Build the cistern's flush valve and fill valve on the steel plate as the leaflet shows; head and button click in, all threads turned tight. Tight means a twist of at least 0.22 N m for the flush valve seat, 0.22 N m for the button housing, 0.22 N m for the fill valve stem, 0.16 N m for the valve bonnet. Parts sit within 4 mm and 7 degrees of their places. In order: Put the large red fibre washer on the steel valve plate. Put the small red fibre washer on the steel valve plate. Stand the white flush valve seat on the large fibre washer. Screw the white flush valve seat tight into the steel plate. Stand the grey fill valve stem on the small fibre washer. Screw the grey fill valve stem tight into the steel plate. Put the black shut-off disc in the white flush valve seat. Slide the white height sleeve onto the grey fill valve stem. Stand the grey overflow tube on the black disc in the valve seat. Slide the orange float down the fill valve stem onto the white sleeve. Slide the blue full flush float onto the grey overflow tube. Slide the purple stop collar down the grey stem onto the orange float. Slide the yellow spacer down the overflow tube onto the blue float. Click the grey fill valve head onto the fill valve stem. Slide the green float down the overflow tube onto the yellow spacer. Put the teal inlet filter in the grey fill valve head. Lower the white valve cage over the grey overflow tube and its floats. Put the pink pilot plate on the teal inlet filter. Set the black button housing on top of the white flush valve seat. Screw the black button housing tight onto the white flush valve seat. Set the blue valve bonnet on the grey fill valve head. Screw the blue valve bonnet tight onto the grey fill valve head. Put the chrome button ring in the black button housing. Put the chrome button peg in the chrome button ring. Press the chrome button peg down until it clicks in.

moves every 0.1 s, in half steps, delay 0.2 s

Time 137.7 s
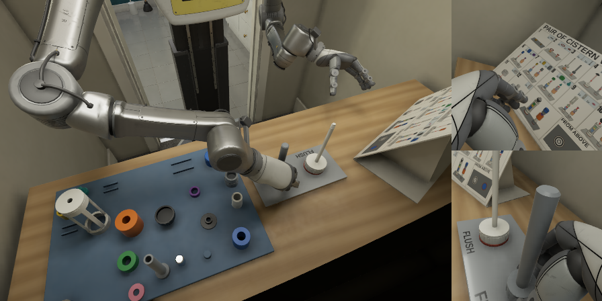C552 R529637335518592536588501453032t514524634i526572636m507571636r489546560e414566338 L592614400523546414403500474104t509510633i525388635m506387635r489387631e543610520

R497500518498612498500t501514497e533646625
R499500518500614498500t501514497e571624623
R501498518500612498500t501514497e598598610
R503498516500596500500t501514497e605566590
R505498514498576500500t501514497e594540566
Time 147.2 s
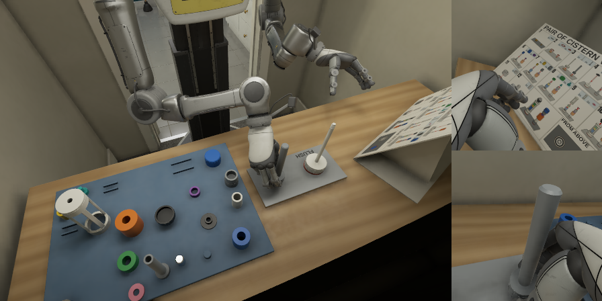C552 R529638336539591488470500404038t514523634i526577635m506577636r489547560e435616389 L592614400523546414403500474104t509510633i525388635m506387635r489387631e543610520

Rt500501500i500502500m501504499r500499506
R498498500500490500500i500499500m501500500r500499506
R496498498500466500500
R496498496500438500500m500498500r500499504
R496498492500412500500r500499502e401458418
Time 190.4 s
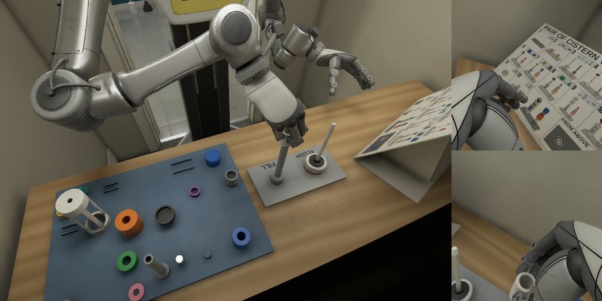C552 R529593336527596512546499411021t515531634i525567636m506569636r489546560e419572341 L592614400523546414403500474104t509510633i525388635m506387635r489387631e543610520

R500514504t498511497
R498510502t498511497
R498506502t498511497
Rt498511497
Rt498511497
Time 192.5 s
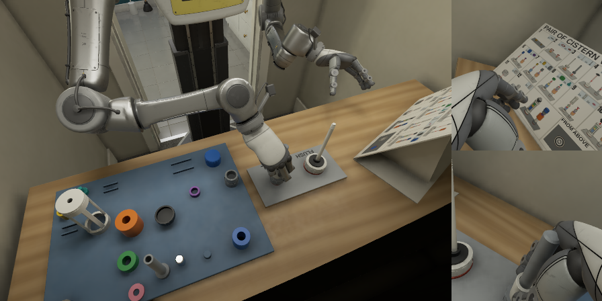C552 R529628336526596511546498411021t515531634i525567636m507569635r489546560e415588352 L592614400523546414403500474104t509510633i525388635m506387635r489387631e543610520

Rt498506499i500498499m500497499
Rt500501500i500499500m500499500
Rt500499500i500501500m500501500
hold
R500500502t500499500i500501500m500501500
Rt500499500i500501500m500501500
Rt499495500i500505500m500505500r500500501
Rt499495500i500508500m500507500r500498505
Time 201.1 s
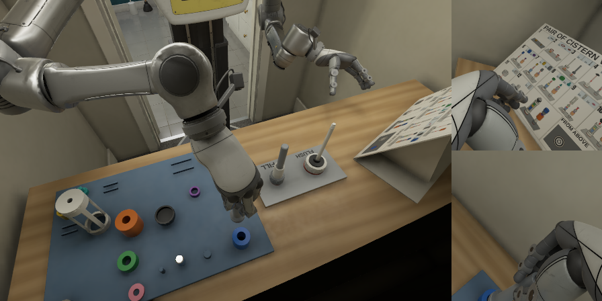C552 R506595302500600500556500417007t516537634i525555634m507564636r489547560e404554336 L592614400523546414403500474104t509510633i525388635m506387635r489387631e543610520

R603478572t500521492i498494498e602506490
R597466574t500521492m499485493e602498494
R589452577500504498500t500521492e602486496
R585440577500506498500t500520492i498493497e602474498
R577434579500508500500t500520493
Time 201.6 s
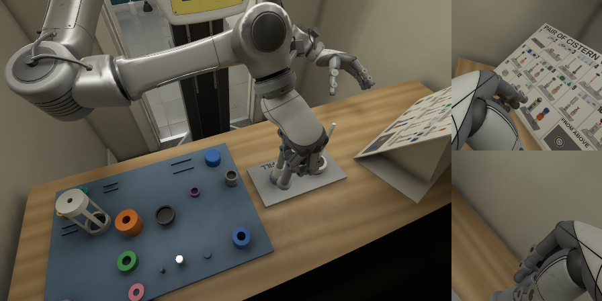C552 R532589320500600500557500418007t516537634i525556635m507564636r489547560e430554333 L592614400523546414403500474104t509510633i525388635m506387635r489387631e543610520

R573430577500510500500t500520493
R567428575500510500500t499520493
R561434570500510500500t499521493
R554452566500508500500t499521493i499494498e579456517
R544470556500508500500t499521492e566448514
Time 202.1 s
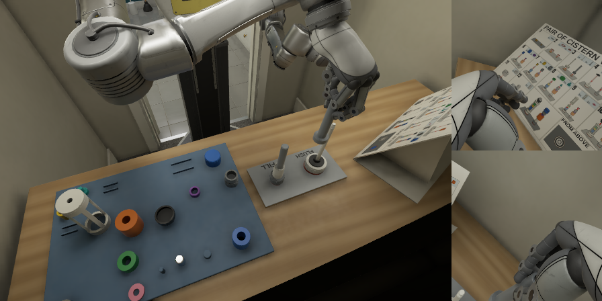C552 R551572339500600500550500413007t516537634i525556634m507564636r489547560e456546335 L592614400523546414403500474104t509510633i525388635m506387635r489387631e543610520

R529494537t499521492e540464509
R515514521500502500500t499521493
R504516508t499520493
R498508504t498514495i499498499m499488494
R496502502t498514495
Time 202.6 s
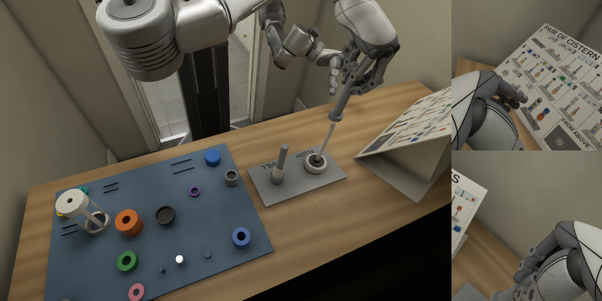C552 R559571347499600500546500411007t516537634i525555635m507564636r489547560e466540338 L592614400523546414403500474104t509510633i525388635m506387635r489387631e543610520

Rt497514495
R498500502t497514496m500488495
R498500502t497514495
Rt497514495
Rt497515495
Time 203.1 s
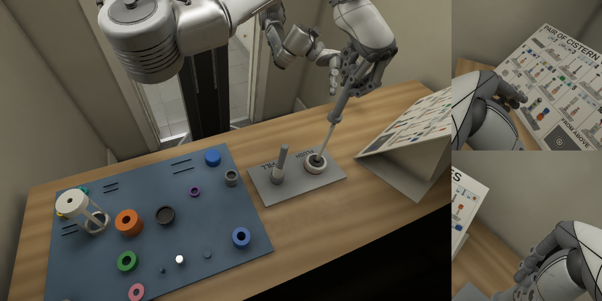C552 R559572347500600500546500411008t516536634i525556635m507564636r489547560e465540338 L592614400523546414403500474104t509510633i525388635m506387635r489387631e543610520

R496498500t497515495
Rt497515495
Rt497514495m499488494
Rt497514495
R496498502t497514495
R494498500t497515495
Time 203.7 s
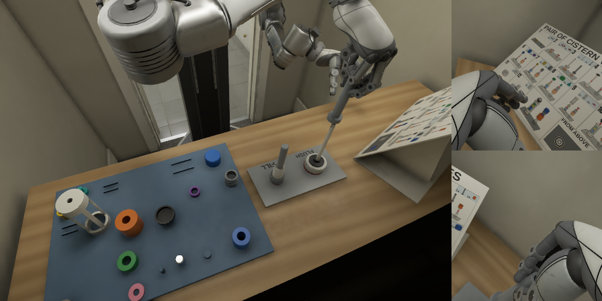C552 R559572347500600500546500411008t516536634i525556635m507564636r489547560e465540338 L592614400523546414403500474104t509510633i525388635m506387635r489387631e543610520

Rt496515495i500498499
Rt496515495
Rt496514495
Rt496514496
R498498502498502500500t496514496
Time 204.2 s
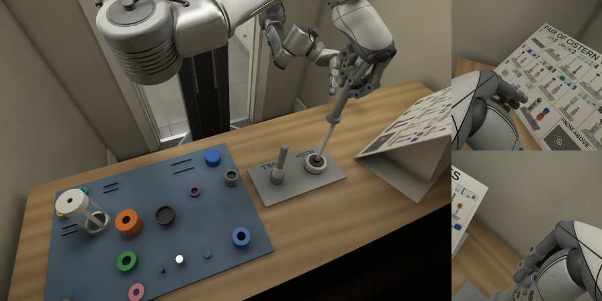C552 R558572347500600500546500411007t516536634i526556634m506564636r489547560e465541338 L592614400523546414403500474104t509510633i525388635m506387635r489387631e543610520

R502500504496502500500t496514496
R504504504494500500500t496515495
R504510502494500500500t496515495
R502512502t496515495
R500512502t495515495i499499500
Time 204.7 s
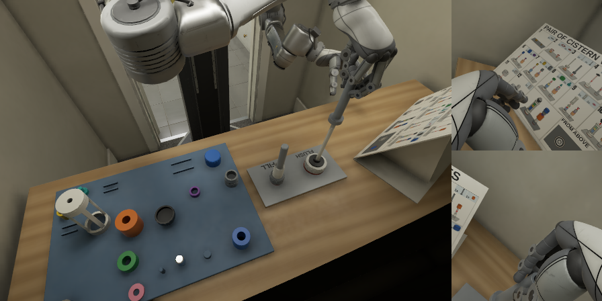C552 R559573347500600497546498411007t516536634i526556634m506564635r489547560e466540338 L592614400523546414403500474104t509510633i525388635m506387635r489387631e543610520

R498510502t495515495
Rt495514495
Rt495514495i500498499
Rt495514495i500497499
Rt495514495i500498499
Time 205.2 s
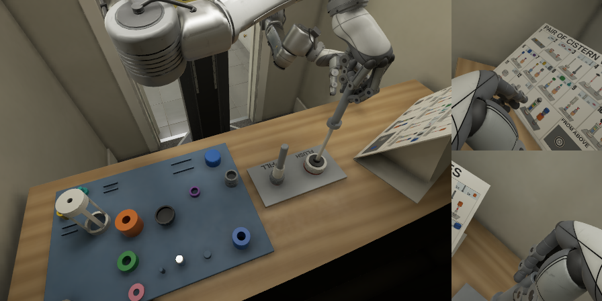C552 R560576347500600496546497411008t516536634i525556635m506564635r489547560e466542339 L592614400523546414403500474104t509510633i525388635m506387635r489387631e543610520

R496510502t495514495
R496534502t495514495
R498558502t495514495
R498576500t495514496e492538506
R498586502t494514496e490542508
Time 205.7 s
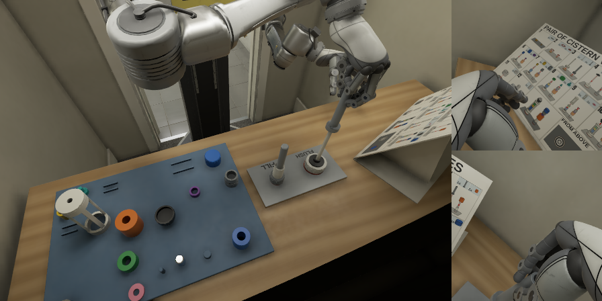C552 R560582347500600496546497411008t516536634i526556635m506564635r489547560e466546339 L592614400523546414403500474104t509510633i525388635m506387635r489387631e543610520

R496588502t495516495m500487494e490546510
R496580502t495518494i499497499m500486493e492542510
R496570502t495520493m499485493
R498556502t495521492i499496499m498485492
R498540502t495519493i499498499m498486493
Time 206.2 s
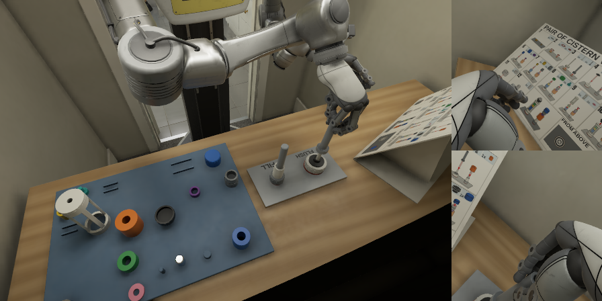C552 R560603347499600496546497411007t516536634i526556634m508564635r489547560e464556342 L592614400523546414403500474104t509510633i525388635m506387635r489387631e543610520

R498524502t494514495i500499500m500488494
R498510502t494513496
Rt494514496
Rt494514495m499487494
Rt494515495
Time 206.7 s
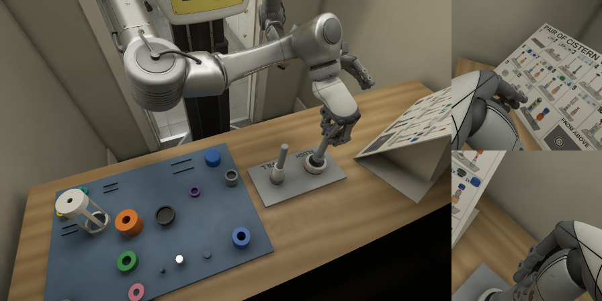C552 R560610347500600496546497411008t516536634i526556635m507564635r489547560e463560343 L592614400523546414403500474104t509510633i525388635m506387635r489387631e543610520

Rt496508498m499493497
Rt500501500i499500500m500499500
Rt500499500i500501500m501500500
Rm501501500
Rt500499500i500502500
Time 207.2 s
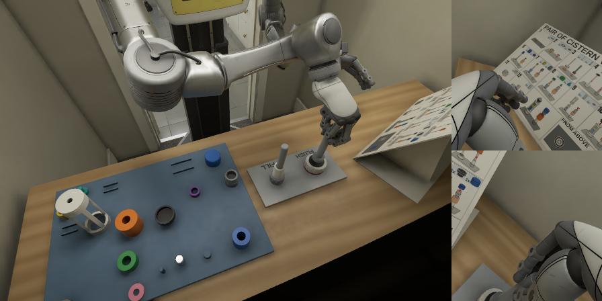C552 R560610347500600496546497411009t516535634i526556635m507565636r489547560e463560343 L592614400523546414403500474104t509510633i525388635m506387635r489387631e543610520

Ri500502500m500501499
Rt499496500i500505500m500504499
Rt499493500i500512500m499508499r500498505
Rt498490500i500516501m499510500r500497507
Rt498489500i500516501m499510500r500497507
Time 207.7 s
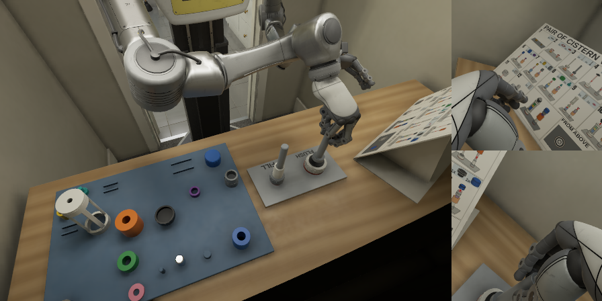C552 R560610347500600496546497411016t515532634i526560635m508569635r489547560e463560343 L592614400523546414403500474104t509510633i525388635m506387635r489387631e543610520

Rt498489500i500514500m500509500r500499506
Rt498489500i500512500m500510500
Rt498489500i500511500m500510500r500500503
Rt498490500i500510500m500510500
Rt499494500
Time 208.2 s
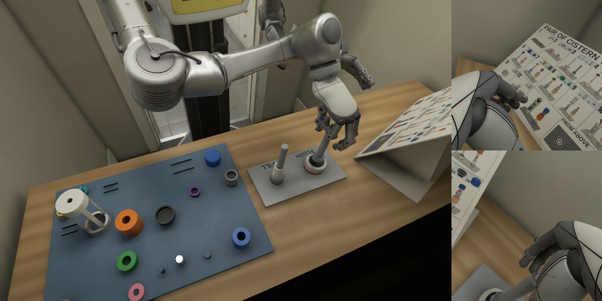C552 R560610347500600496546497411053t513515634i526584636m507585635r489544570e463560343 L592614400523546414403500474104t509510633i525388635m506387635r489387631e543610520

Rt500498500i500504500
Rt500501500
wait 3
R496486500
R496462500
R498436502
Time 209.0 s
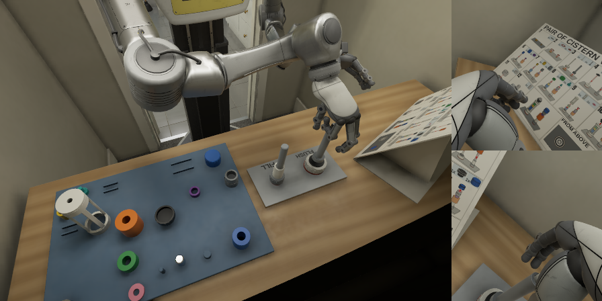C552 R560609347500600496546497411067t512509634i526593636m507593635r489544571e463560343 L592614400523546414403500474104t509510633i525388635m506387635r489387631e543610520

R498418502e510456488
R484418495500504500500e495454482
R455438478500510500500
R423468463500514500500
R398496450500514500500
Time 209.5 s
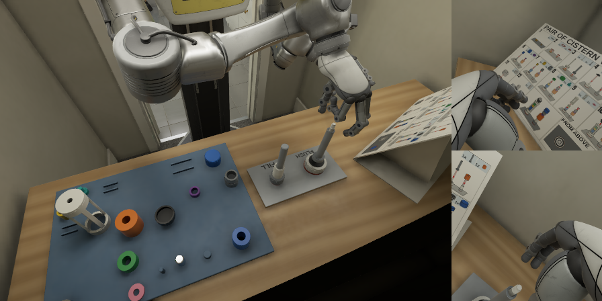C552 R558593346500600496544497410067t512509634i526593636m507593635r489544571e464552340 L592614400523546414403500474104t509510633i525388635m506387635r489387631e543610520

R386516446502512502500e395514474
R382526444502514502500e389514480
R382528446502514502500e386510486
R382528448500516500500e386512494
R382526448500516500500e386512502
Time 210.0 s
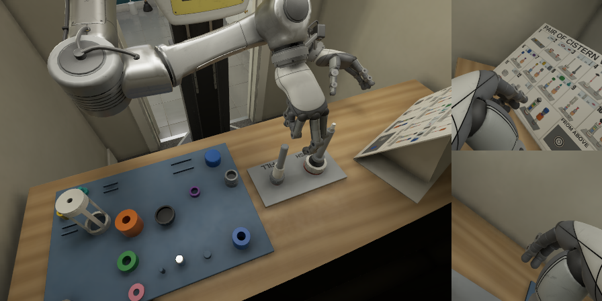C552 R532594333500600497533497406067t512509634i526593636m507593635r489544571e441554334 L592614400523546414403500474104t509510633i525388635m506387635r489387631e543610520

R384526448502518502500e390510508
R384526448502518502500e391502512
R384526448500520500500e393500518
R384526452500520500500e395496522
R382526456502520500500e399494528
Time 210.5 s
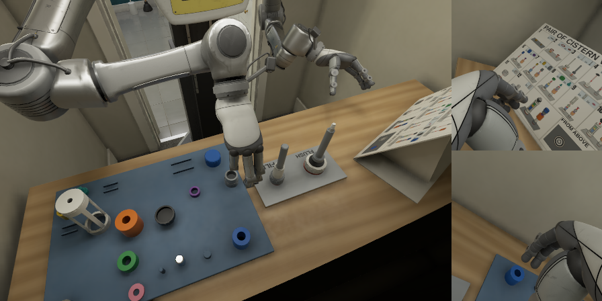C552 R502601320500600498519498402067t512509634i526593636m507593635r489544571e412556335 L592614400523546414403500474104t509510633i525388635m506387635r489387631e543610520

R379526459502520502500e401492532
R379526465500520500500e404490538
R379526471500522500500e406486543
R377528477500522500500e410484547
R377528481500520500500e414482551
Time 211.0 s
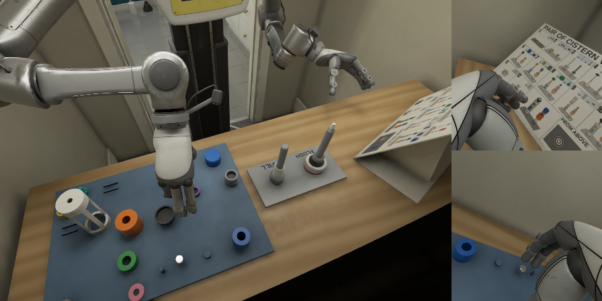C552 R469609308500600499499499400067t512509634i526593636m507593635r489544571e380554345 L592614400523546414403500474104t509510633i525388635m506387635r489387631e543610520

R378528487500520500500e418478553
R388530492500518500500e430478549
R404536496500516500500
R426542497500512502500
R452544498500508502500
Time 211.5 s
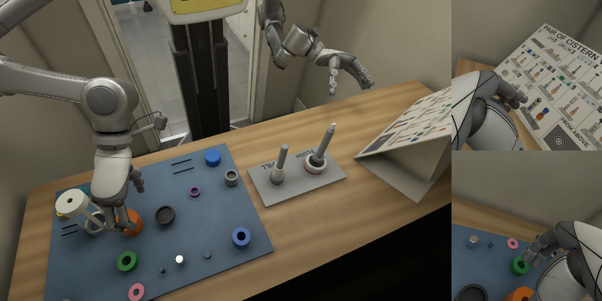C552 R441616304500600500483500401067t512509634i526593636m507593635r489544571e363549355 L592614400523546414403500474104t509510633i525388635m506387635r489387631e543610520

R478536499500504500500
R492518502
hold
hold
hold
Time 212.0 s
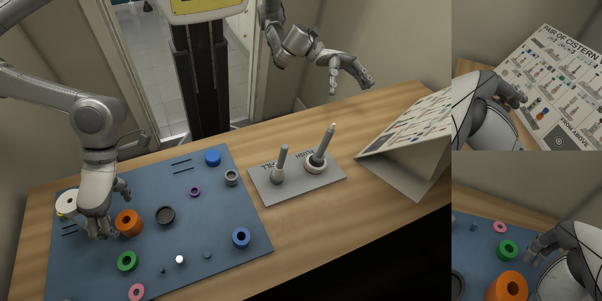C552 R432625304500600500478500402067t512509634i526593636m507593635r489544571e358551361 L592614400523546414403500474104t509510633i525388635m506387635r489387631e543610520

hold
hold
R504498502
R506498502
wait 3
R502510502500502500500
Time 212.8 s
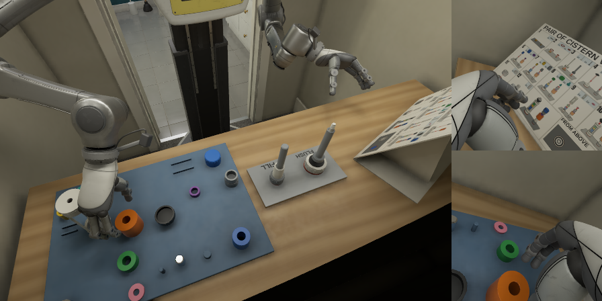C552 R433625304500600500478500402067t512509634i526593636m507593635r489544571e358551361 L592614400523546414403500474104t509510633i525388635m506387635r489387631e543610520

R502522500
R502530500
R502528500
R502526502
R500524502
R500514504e504504498
